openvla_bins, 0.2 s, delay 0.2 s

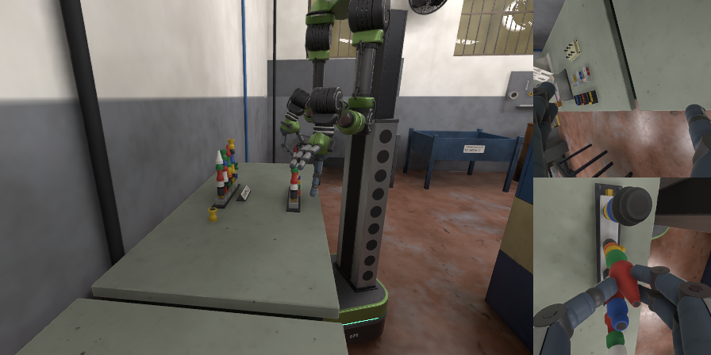R 127 -118 1226, 19 94 27, 98 -19 -3, 12, tips 0 -12 143, 12 17 146, -12 16 147. L 109 4 736, -40 84 -36, 40 52 76, 126, tips 0 75 145, 12 -74 147, -12 -74 147. Base. Camera 462, 0 -96 -29

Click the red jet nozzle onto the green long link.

128 125 127 128 128 128 55 128 121 128 128 134 128 128 134 128 128 128 128 128 128 128 255 128 128 128 128 128 128 128 128 128 128 128 128
